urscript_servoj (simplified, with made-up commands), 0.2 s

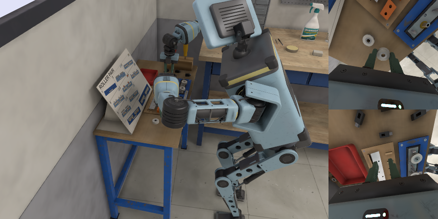R joints 144 51 -118 102 -78 77 -45, 527 -298 71, 1 1 -100, -100 -1 -1, 29. L joints 132 33 -101 112 -85 81 13, 461 117 57, 0 0 -100, -90 -43 0, 35. Torso joints 333. Base. Camera 243 1217 951, 16 -78 -61, -98 -21 1
right: servoj([2.5220, 0.8963, -2.0583, 1.7765, -1.3695, 1.3404, -0.7768])
right: rq_move(187)
left: servoj([2.2996, 0.5741, -1.7705, 1.9567, -1.4796, 1.4165, 0.2344])
left: rq_move(174)
set_torso([0.333])
set_base([0.000, 0.000, 0.0000])

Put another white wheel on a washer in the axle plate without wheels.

right: servoj([2.5101, 0.8945, -2.0628, 1.7739, -1.3739, 1.3311, -0.7775])
left: servoj([2.2905, 0.4518, -1.7614, 1.9407, -1.4749, 1.4056, 0.2178])
left: rq_move(179)
set_torso([0.337])
